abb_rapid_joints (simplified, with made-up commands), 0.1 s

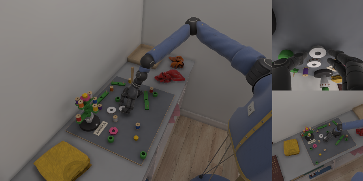R joints 99 57 -116 111 -41 -9 22, 806 -262 36, 40 32 -86, -49 87 10, 64, tips 0 -44 177, 15 42 178, -15 42 178. Torso joints 627. Base. Camera 594 651 987, 10 -75 -65, -98 -17 4
MoveAbsJ [99.0,56.5,-116.1,111.3,-41.1,-9.2,22.1], v10, fine, tool0;
g_MoveTo 64.1;
Set_thumb [0.0,-44.1,177.0];
Set_index [15.2,42.5,178.0];
Set_middle [-15.2,42.4,178.4];
Set_torso [626.7];
Set_base [0.0,0.0,0.0];

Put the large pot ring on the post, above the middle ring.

MoveAbsJ [99.0,56.6,-116.0,111.3,-41.0,-9.2,22.1], v10, fine, tool0;
g_MoveTo 58.1;
Set_thumb [0.0,-39.1,177.0];
Set_index [15.2,38.5,177.9];
Set_middle [-15.2,37.4,178.4];
Set_base [0.1,0.0,0.0];
